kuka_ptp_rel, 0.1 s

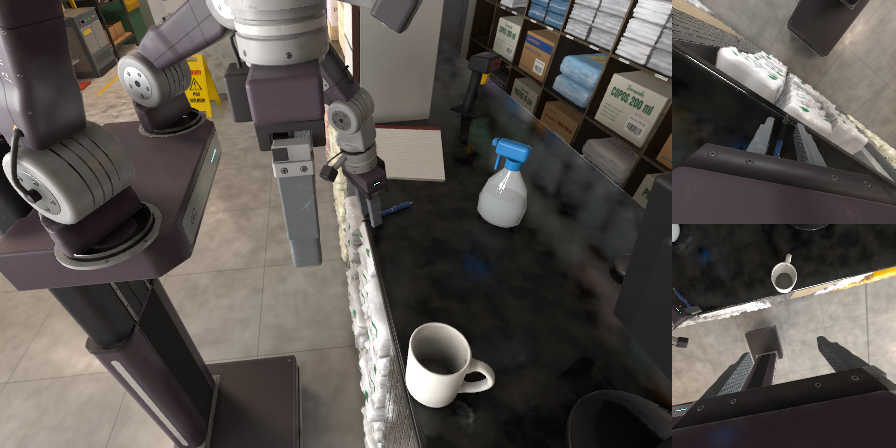R joints 27 10 86 0 84 -27, 361 -341 319, 0 0 -100, 0 -100 0, 110. L joints -27 52 89 -14 33 60, 489 9 14, 16 7 -98, -37 93 0, 36. Torso joints 931. Camera 376 -623 538, 4 76 -65, 99 -9 -5

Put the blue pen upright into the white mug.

L: PTP_REL {A1 0.07, A2 0.08, A3 -0.22, A4 0.03, A5 0.14, A6 -0.09}
L: GRIP(0.0)
